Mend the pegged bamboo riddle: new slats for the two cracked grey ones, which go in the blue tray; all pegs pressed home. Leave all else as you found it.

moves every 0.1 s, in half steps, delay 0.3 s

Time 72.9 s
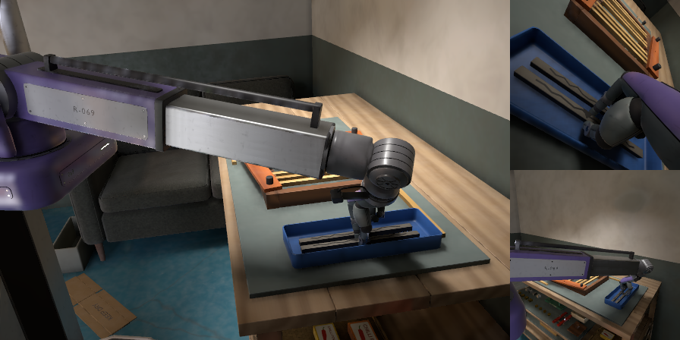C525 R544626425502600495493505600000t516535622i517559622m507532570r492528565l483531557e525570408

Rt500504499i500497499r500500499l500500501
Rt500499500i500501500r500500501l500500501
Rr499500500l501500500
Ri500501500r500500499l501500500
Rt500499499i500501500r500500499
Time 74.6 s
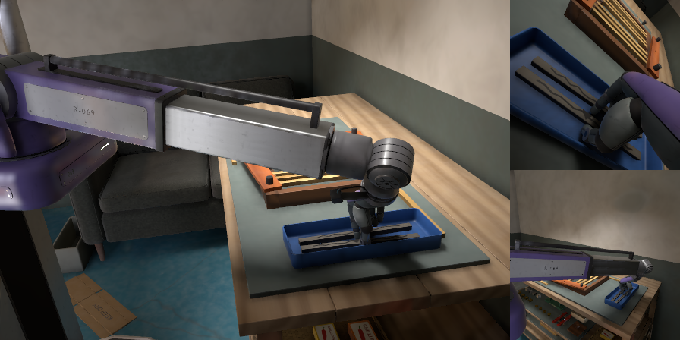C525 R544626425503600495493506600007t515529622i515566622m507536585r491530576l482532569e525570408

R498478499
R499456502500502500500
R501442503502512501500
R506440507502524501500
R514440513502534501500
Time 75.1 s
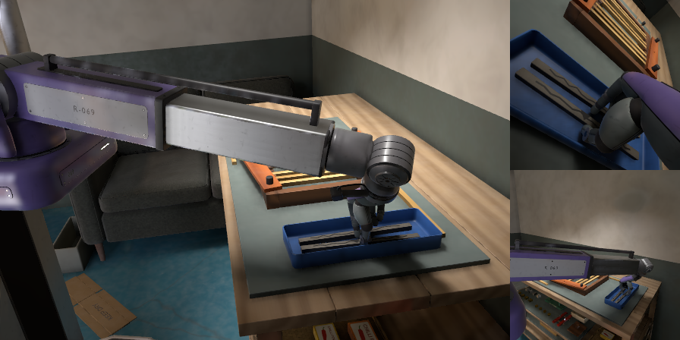C525 R544624425503600495493506600007t515529622i515566622m507536586r492531578l482532570e525569408

R520446519502538501500
R529456523503538499500
R535464530503540499500
R540472534501540498500
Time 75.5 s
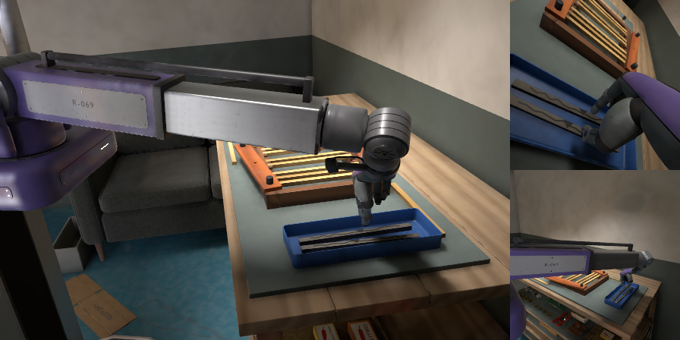C525 R546612428501600495510505599007t515529622i515566622m507536586r492531578l482532570e523559409

R541480535501540498500
R543488536501538498500
R545492537503538499500
R544494539503538499500
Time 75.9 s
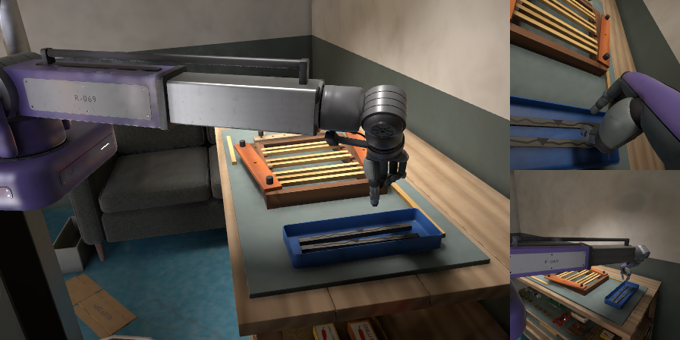C525 R554605434500600496537504593007t515529622i515566622m507536586r492531578l482532570e522553414

R542498538501540498500
R542500538501540498500
R544502539502538496500
R544504539502538496500
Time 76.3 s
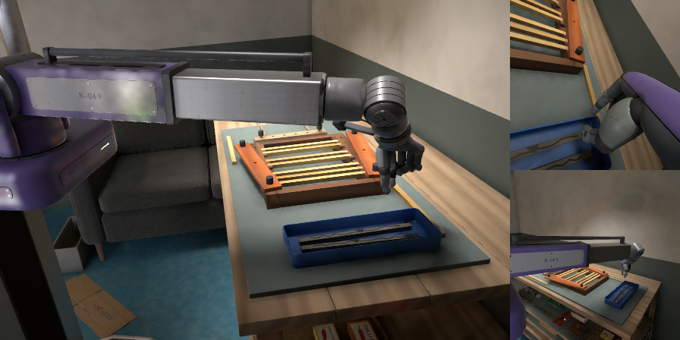C525 R563604441498600498560503580007t515529622i515566622m507536586r492531578l482532570e525552422

R542508538501540498500
R541514537501540498500
R540522534501538498500
R535532530499538497500
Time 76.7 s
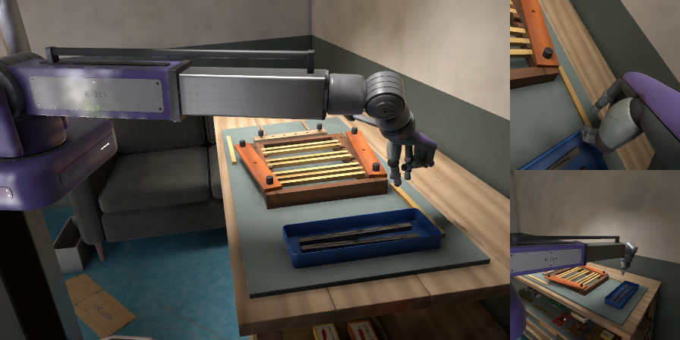C525 R572605449499600499580502560007t515529622i515566622m507536586r492531578l482532570e528552432

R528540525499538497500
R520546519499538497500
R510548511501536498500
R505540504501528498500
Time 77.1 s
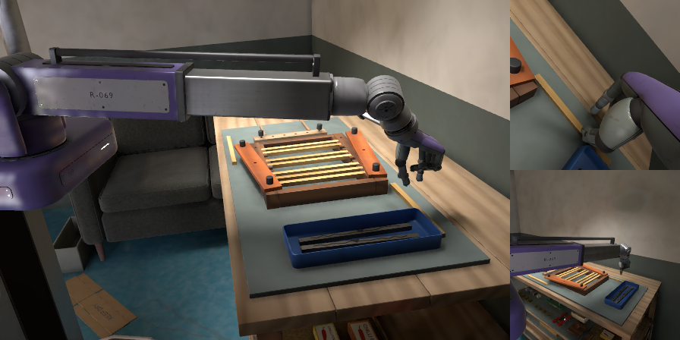C525 R580610456499600500593501537007t515529622i515566622m507536586r492531578l482532570e531556443

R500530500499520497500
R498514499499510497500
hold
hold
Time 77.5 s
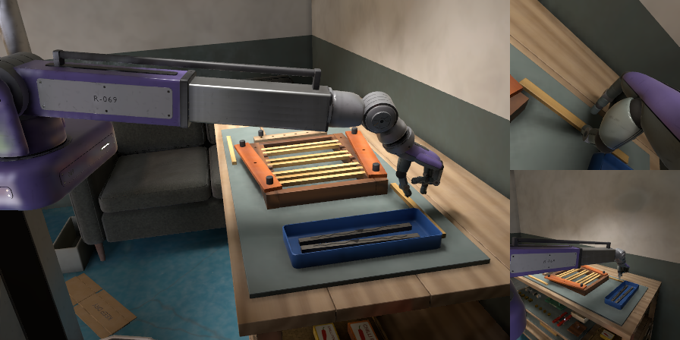C525 R583619458499600501599500515007t515529622i515566622m507536586r492531578l482532570e531564450

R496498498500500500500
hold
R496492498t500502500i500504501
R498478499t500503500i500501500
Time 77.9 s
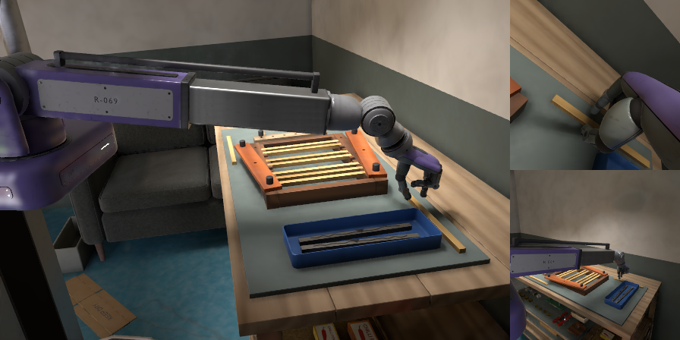C525 R583621458500600500599500512007t515529622i515566622m507536586r492531578l482532570e531566452

R499458497t500503500
R501434494i500496500
R502426481i500499500
R509450458500502500500
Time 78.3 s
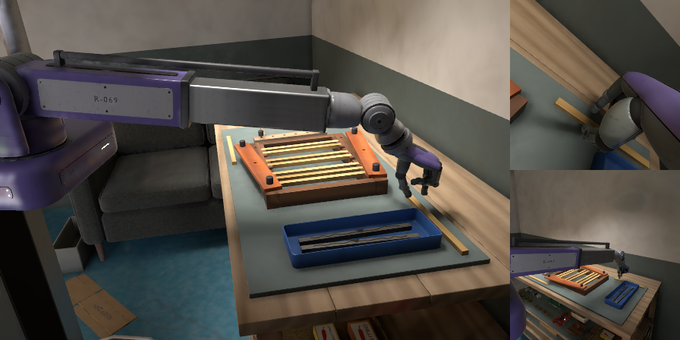C525 R583618458500600500599500512006t515531622i515568623m507536586r492531578l482532570e530565452

R516490444i500498500
R514534452t500503499r500500499
R507560475t500499500i500499500
R502560490t499500500i500499500
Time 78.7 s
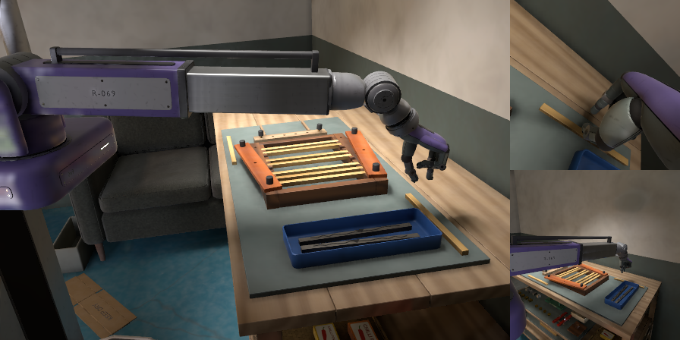C525 R584608453500600500599500511004t515532622i515566623m507536586r492531578l482532570e531555449

R500540496t500504499i501494499m500499499l500500499
R496518498t500499500i500499500m499500500l500500501
Rt500499500l500500501
Rt500498501m500500501
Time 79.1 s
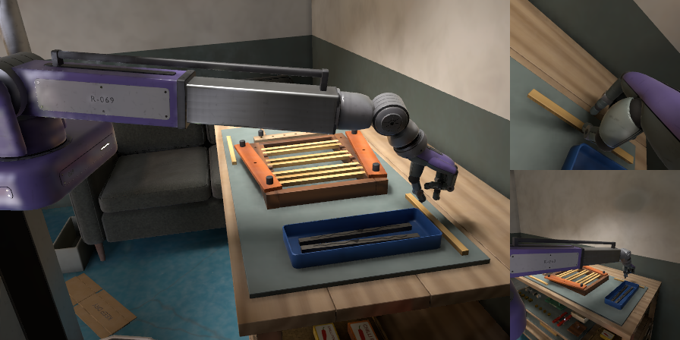C525 R586618448500600500599500511003t515532622i515564622m507536586r492531578l482532570e534563443

Ri500501500
hold
R502498490499500502500
R506500476
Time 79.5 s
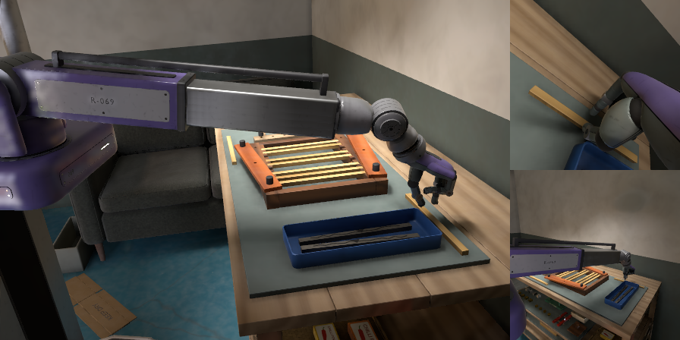C525 R586620448500600500599500511002t515532622i516563622m506536587r492531578l481532571e534566443

R507500473499500508500
R505500478497500516500
R504498486498500521500
R504498491497500516500
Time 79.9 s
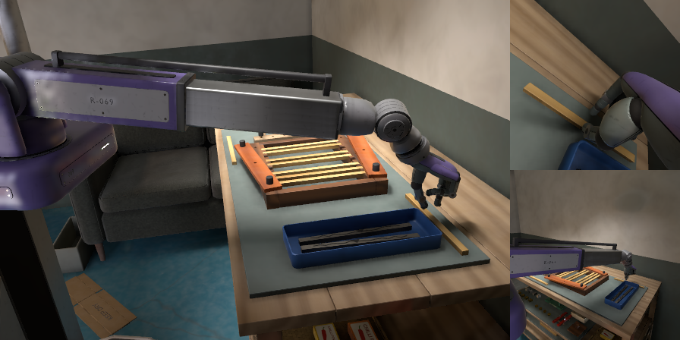C525 R587620446499600500599501511002t515533622i516563622m507536587r492531578l481532571e535566442

R501498494498498510500
hold
hold
R496498514502500496500
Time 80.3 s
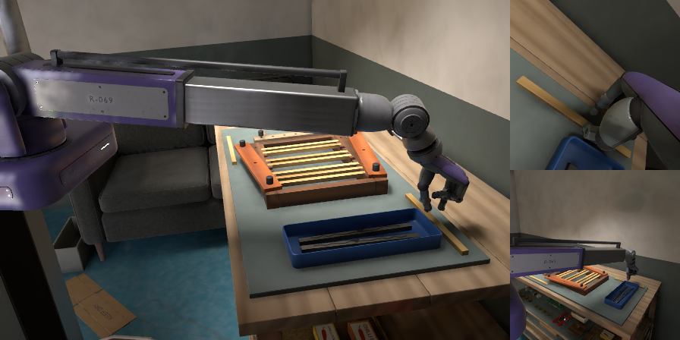C525 R588620443487599498598513511002t515533622i516563622m507536587r492531578l481532571e542564439

R493500527502502490500
R490506539503502484500
R486516542504500480500
R490522528503500484500
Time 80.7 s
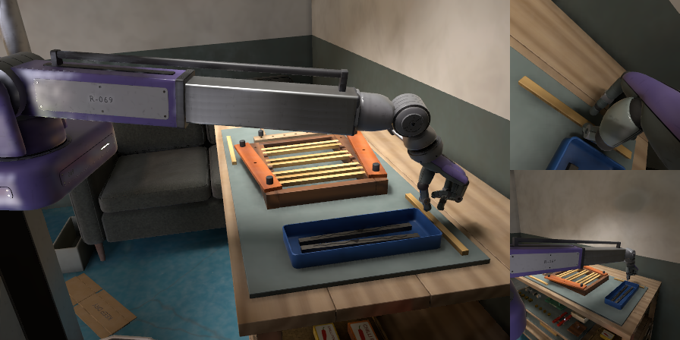C525 R588620445488599498598513512002t515533622i516563622m507536587r492531578l481532571e542563440

R495524511502500490500
R498524499
R499520497
R498510499
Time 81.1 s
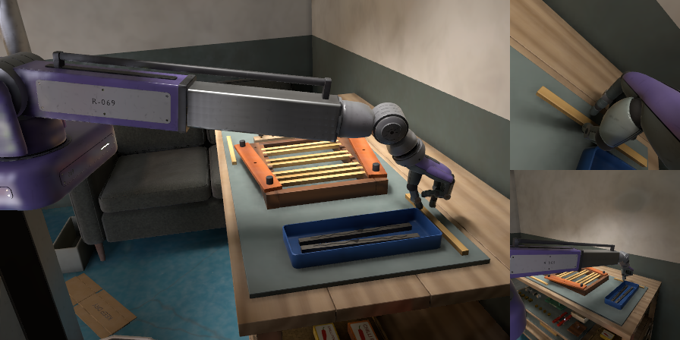C525 R586624451499600500599501511002t515533622i516563622m507536587r492531578l481532571e535568446

hold
hold
hold
Rt500504500i499503500
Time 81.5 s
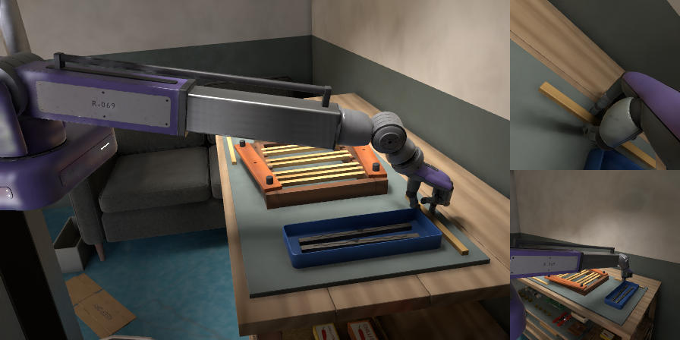C525 R586627451499600500599500512002t515533622i516563622m507536587r492531578l481532571e535572446

Rt501505500i500501500
Ri500501500
Rt501506500i500501501
Rt501506499
Rt501507499
Rt500508499i500497500
Ri500495499
Rt500507499
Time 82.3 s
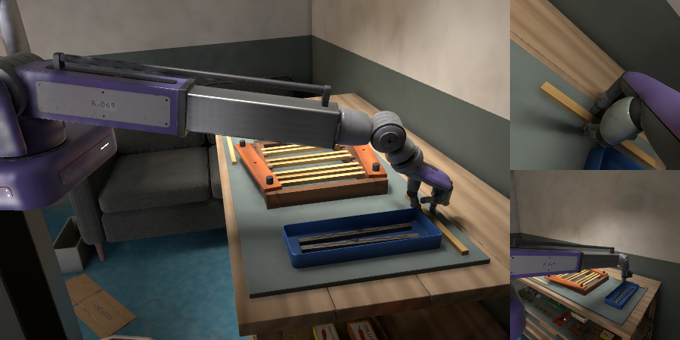C525 R586627451499600500599501512000t515536623i515565623m507536587r492531578l481532571e535572446

Rt500505498i500498500l501500500
Rt501511495i501493499m500499497r500499498l501500498
Rt502516493i502488497m500498496r500499496l502499496
Rt502516493i502487497m500498496
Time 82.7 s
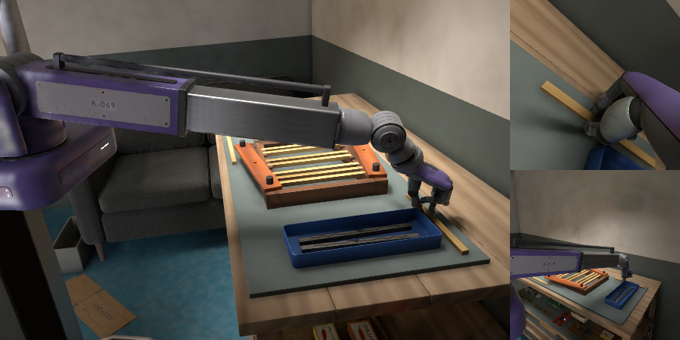C525 R586627451499600501599501512000t515537624i516563622m506536587r492531578l481532571e535572446

Rt502516494i502487497m500498496r500499496l502500496
Rm500498496r500499496l502500496
Rm500498496r500499496
Rm500498496r500499496l501499496
R497502501m500498496r500499496l500499496
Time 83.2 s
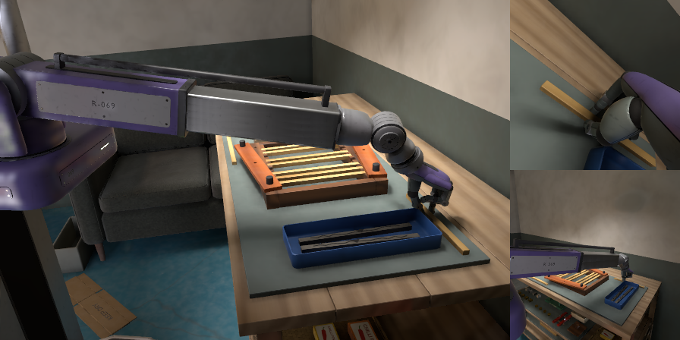C525 R586627451499600500599501512000t515538622i516563622m506535584r492530574l483531566e535572446

R497502512
R495502526m501499496r500499496l501500497
R494500539m501499496r500499496
R493500543
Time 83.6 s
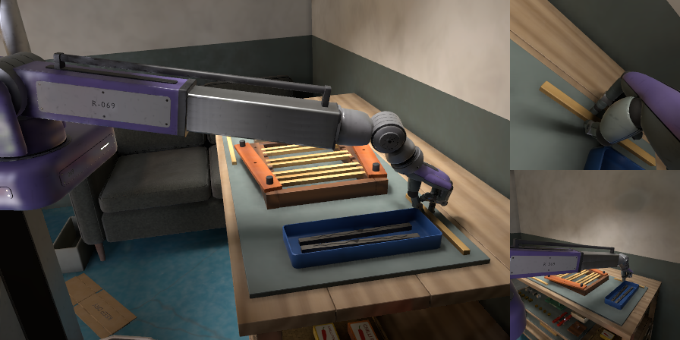C525 R586627452499600500599500511000t514538622i516562622m506534581r492529570l483530561e535572446

R493500541t505515494m500499496r500500497l500501499
R494500534
R495500522m500499496r500500497l500501499
Rm500499496r500501497
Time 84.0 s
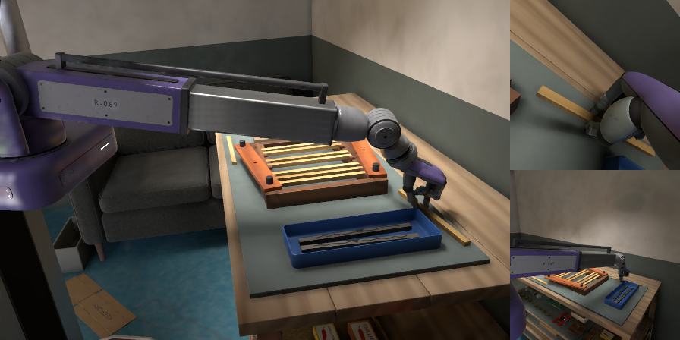C525 R586627459500600500599500511000t513538622i516562622m507534579r492528566l484530558e534572451

hold
Rm500499496
Rm500499496
Rt503508498i501494499m500500499
R498500499t500499500i499500500m500500502r500499500
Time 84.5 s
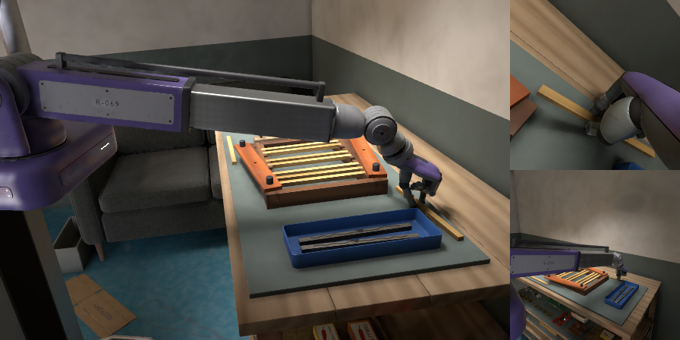C525 R585627462500600500599500512000t514538622i516562622m507533575r492529564l483531556e533572455

Ri500501500r500499500
Rt500499500r500499500
Rt500499500i500501500r500501500
Rt501498500r500501500
Rt501493500i500504500m500501501l500500501
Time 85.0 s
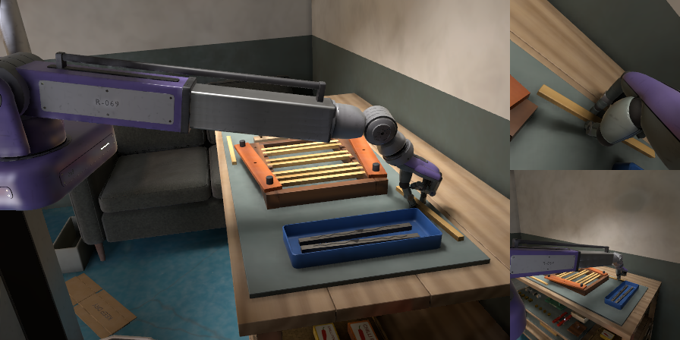C525 R585627463500600501599500512000t513538622i516564622m507533574r493528564l483531556e533572455

Rt501489500i499504500m500501503r499501505l499500502
Rt502489500m500501503r499501506l500500505
Rt502490500i499500500m500500507l500500508
R498498499i500498500m500501507r499502508l500500510
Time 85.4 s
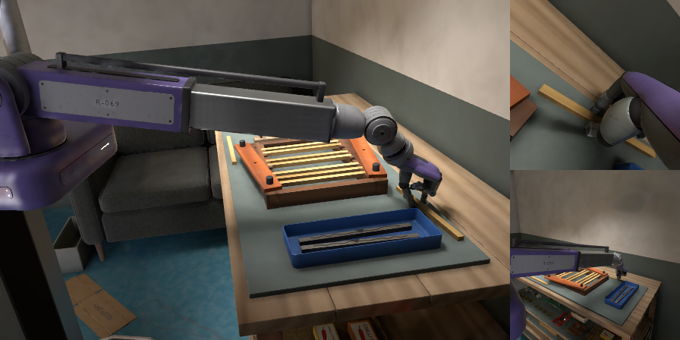C525 R585627463500600501599500512000t513537622i516565623m507533575r493529564l483531556e533572455

Ri500497500r500501503l500500506
R500496500t501498501r500501503
R501496498m500501503r500500502l500501502
Rt500501501m500501503l500501502
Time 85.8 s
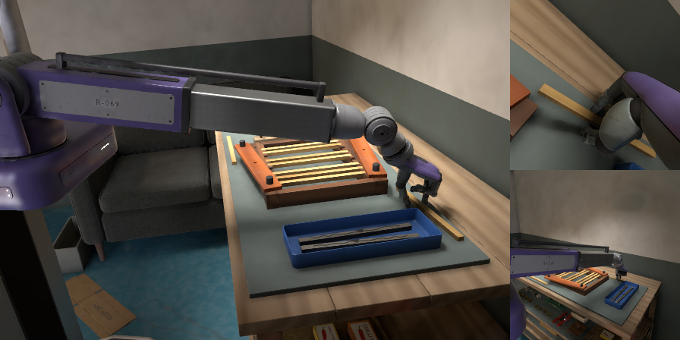C525 R585628463499600500599501512009t515527621i515568623m507533581r492530572l483531564e533572455

Rt499504500m499502503r500500502l500501502
R498498499t499505500r500500502l500501502
Rt499505500l500501502
Rt499504500
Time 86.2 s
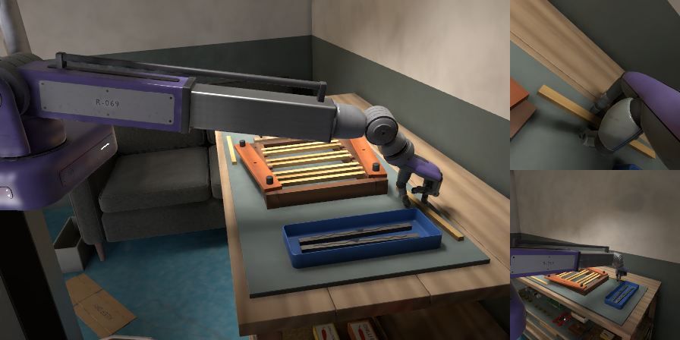C525 R586627463499600500599501512011t516525622i515566623m507535585r492531576l482532567e534572455

R499498497t500504500l500500502
R501498487499494497500t500504499l500500501
R503496477499490497500l500500501
R505496469501488498500
R505496467500488500500t500499500
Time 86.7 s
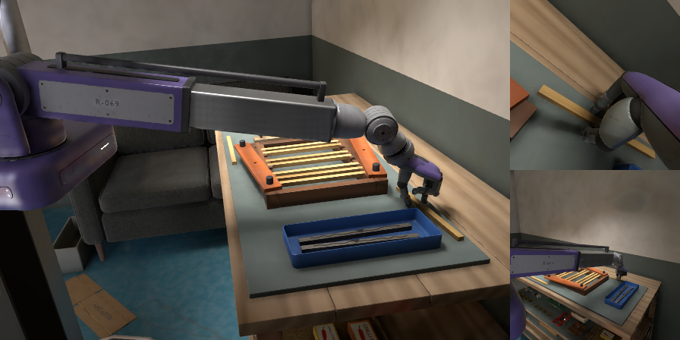C525 R586627463499600500599501512007t515529623i515566623m506536587r492531578l482533570e534572455

R506500470500492500500t500498500
R505502474
R501500483
R499500491
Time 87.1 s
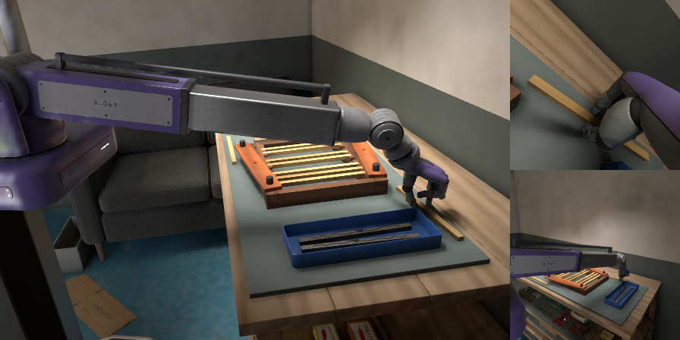C525 R587627458500600500598500519004t515532622i515566623m506536587r492531579l482532570e535572449

Rt498498501
hold
Rt497498501
Rt498502500i500499500
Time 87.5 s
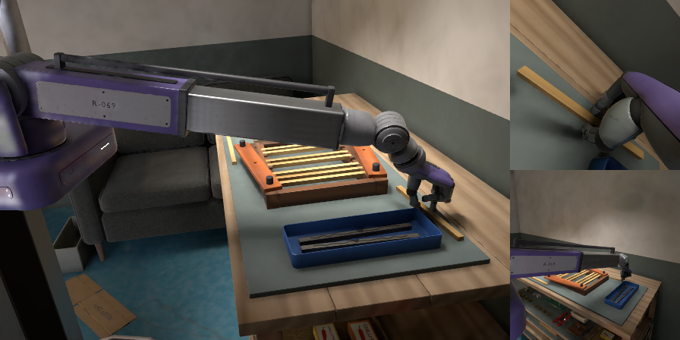C525 R588628454500600500598500520005t517531621i515566623m506536587r492531579l482532570e536573446

Rt498504500i500497500
hold
R498500499t498505500i500496499
Ri501495499
Rt499505500
Rt499506499i500503500
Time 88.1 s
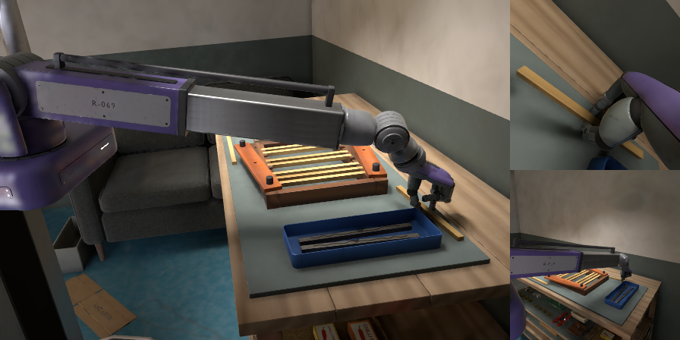C525 R588627454500600500598500520003t517532622i516563622m506536587r492531579l482532570e537573446

Rt499504498i499505501r500500499
Rt499509496i500499500m501499497r500499497l501499498
Rt500513494i501491498m501498496r500499496l501499496
Rt501512495i502489497m501498496r500499496l502499496
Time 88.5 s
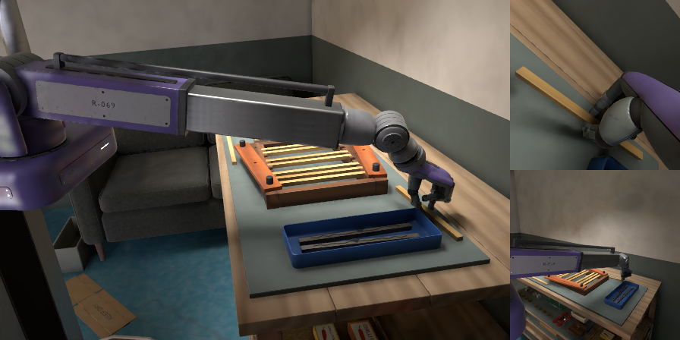C525 R588627454500600500598500520000t516534623i516562622m506536587r492531579l482532570e536572446

Rt501511496i502489497m500498496r500499496l502499496
Rm500498496r500499496l501500496
Rm500498496r500499496l501499496
Rm500499496r500499496l501499496
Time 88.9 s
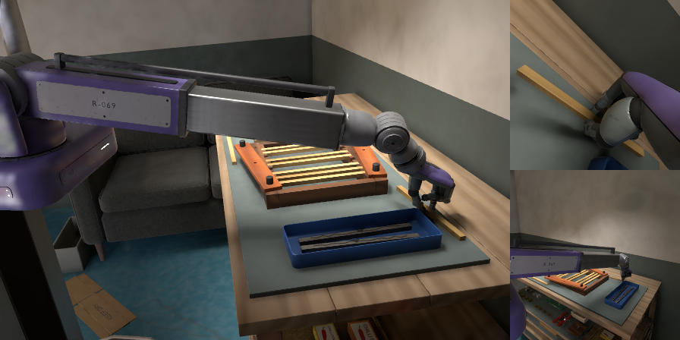C525 R588628454500600500598500520000t516538620i516563622m507535583r492530575l483531566e536573446

R498494499m500499496r500499496l501500496
R498480499m500499496r500499496l500500497
R498462499m500499496r500499496l500500498
R496444498m500499496r500499496l500500498
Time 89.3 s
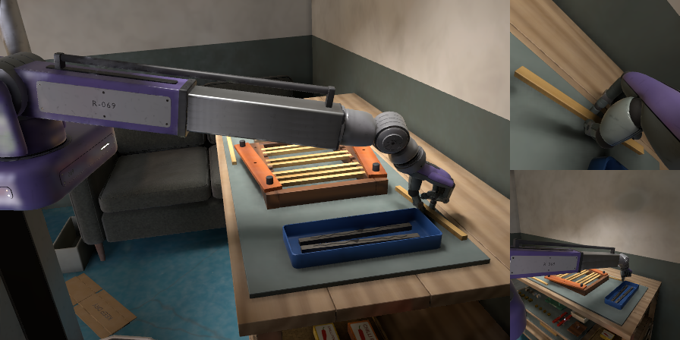C525 R588628454500600500598500520000t515538621i516563622m507533579r492529571l484530561e536573446

R496434498500498500500
R491432505499490502500m500500497r500500497
R485434515498480504500
R469446530498470506500
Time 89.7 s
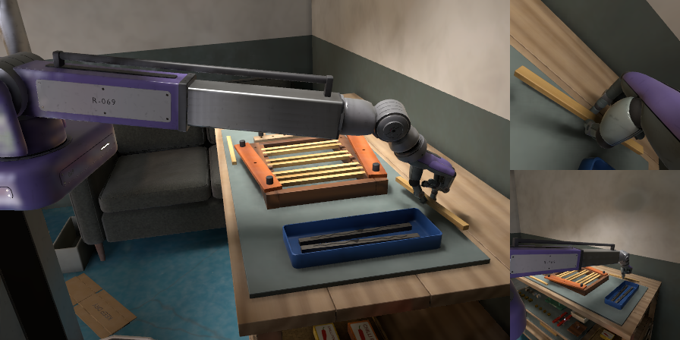C525 R588620454500600500598500520000t515539621i516563622m507532574r492528567l484530558e536567446

R455458544498464506500t502510497m500500497r500501498
R447474551499462506500
R444484554499462508500
R444492554497462507500
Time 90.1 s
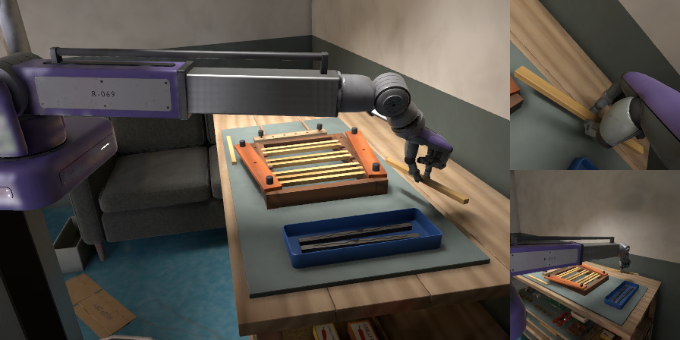C525 R584608458498600498594503535000t515539621i516563622m507532572r492528566l483530557e535556447

R444494554495462507500
R443496556495462507500
R444498554497462507500
R443498556497462507500
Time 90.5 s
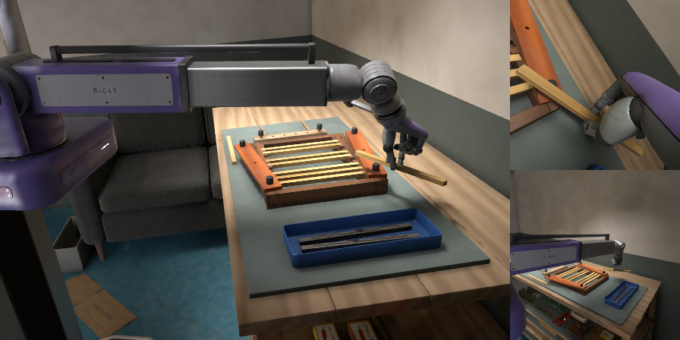C525 R573606469495600495581508558000t516538621i516563622m507532570r492528565l483531557e530552452

R443498556496462505500
R441498555494462504500
R441498555494462504500
R441498555494462504500
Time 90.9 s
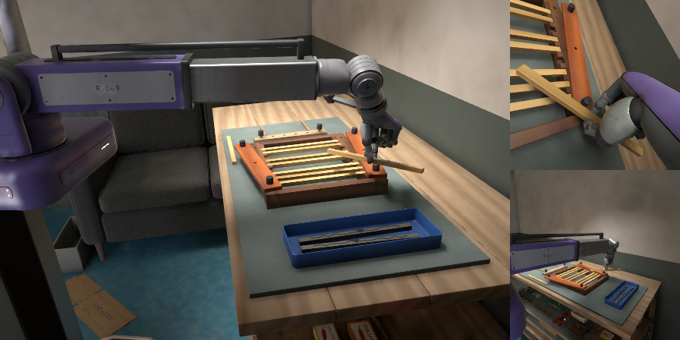C525 R562605481493599489562513577000t516538621i516563622m507532570r492528565l483531557e526551460

R443498556494462504500
R443500556494462504500
R441502555494462504500
R442504553494464504500
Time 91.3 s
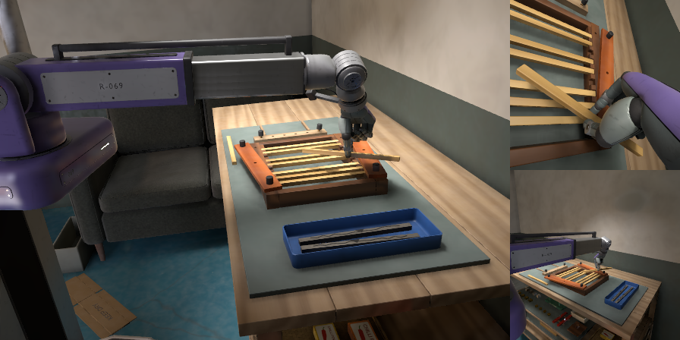C525 R550605492494598483540518590000t516538621i516563622m507532570r492528565l483531557e521550470

R442508553492462503500
R448518550493464501500
R456528542496466500500
R471532527497474501500
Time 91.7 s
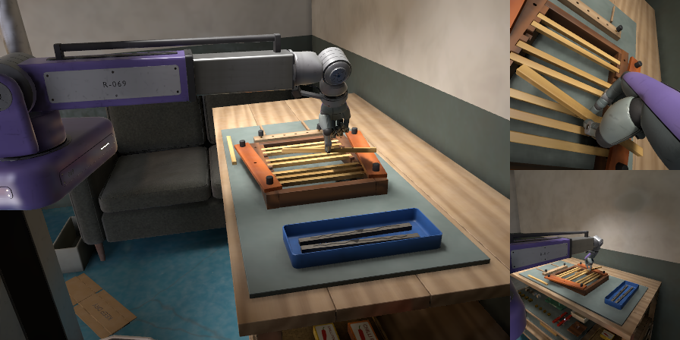C525 R539606503498597477515523596000t516538621i516563622m507532570r492528565l483531557e516550481

R486528512497482501500
R496516500497490501500
hold
hold
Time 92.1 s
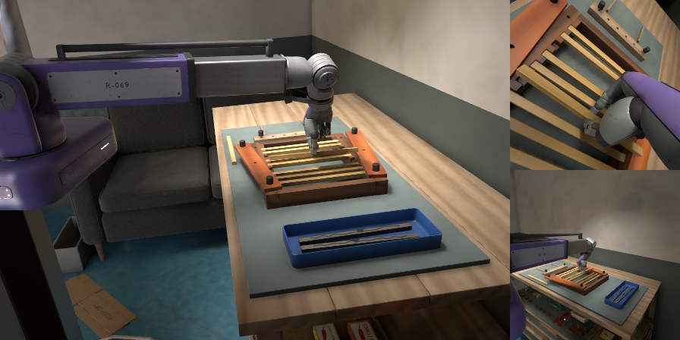C525 R532612511503596473494527596000t516538621i516563622m507532570r492528565l483531557e511553491

R498498499
hold
R498500499501500498500t502511496i501490498r499501498
R500502500502500496500
R500504500
R498506499502498496500
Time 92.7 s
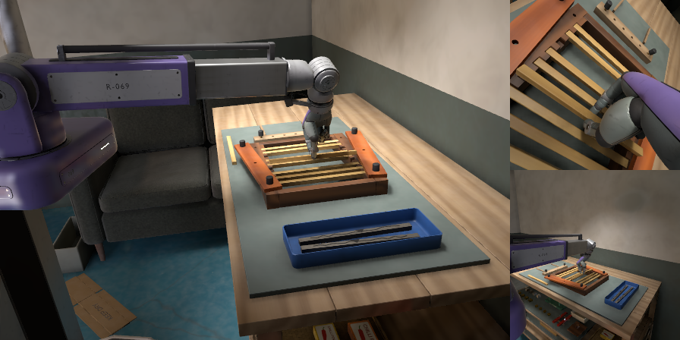C525 R532614511503596472491528596000t516538621i516563622m507532570r492528565l483531557e512555492

R498508499i501487497r500500498
R498510499501500498500
R496508498
R494504499t501512495i502488497
